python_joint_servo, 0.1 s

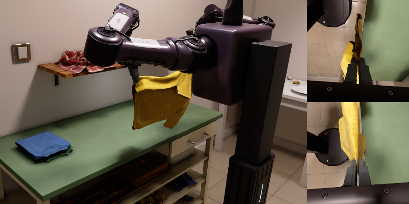R joints 121 75 -99 132 -78 32 65, 343 -189 1160, 1 40 -91, 100 0 1, 4. L joints 115 75 -91 133 -80 31 65, 343 186 1160, 2 -40 -91, 100 0 1, 4. Torso joints 807. Base. Camera -544 1049 1492, 63 -70 -33, -73 -68 4
right.servo_j([2.120, 1.313, -1.731, 2.308, -1.361, 0.561, 1.128])
right.gripper.move(0.004)
left.servo_j([1.999, 1.313, -1.597, 2.314, -1.388, 0.544, 1.140])
left.gripper.move(0.004)
torso.move(0.807)
base.move(0.000, 0.000, 0.000)

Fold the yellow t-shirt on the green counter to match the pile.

right.servo_j([2.120, 1.311, -1.732, 2.306, -1.362, 0.563, 1.129])
right.gripper.move(0.000)
left.servo_j([1.998, 1.311, -1.597, 2.311, -1.389, 0.546, 1.140])
left.gripper.move(0.001)
base.move(0.000, 0.000, -0.001)
